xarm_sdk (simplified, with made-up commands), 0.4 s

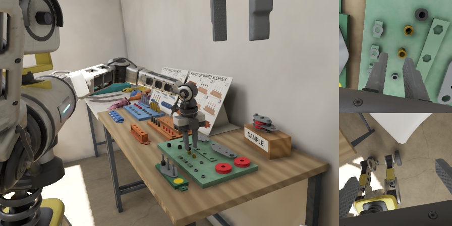R 398 -243 1310, 0 0 -100, 0 -100 0, 110. L 459 316 912, -1 1 -100, 97 22 0, 24. Base. Camera 244 -584 1308, 15 95 -27, 98 -18 -9
right.set_servo_cartesian([398.3, -242.6, 1309.7, 180.0, -0.1, -0.1])
right.set_gripper_position(850)
left.set_servo_cartesian([459.5, 315.7, 912.2, -179.7, -0.4, 102.9])
left.set_gripper_position(182)
base.move(0.0, 0.0, 0.0)

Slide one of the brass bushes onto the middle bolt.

right.set_servo_cartesian([397.9, -242.6, 1309.8, 180.0, -0.1, -0.1])
left.set_servo_cartesian([470.1, 317.2, 901.6, -180.1, -0.4, 102.9])
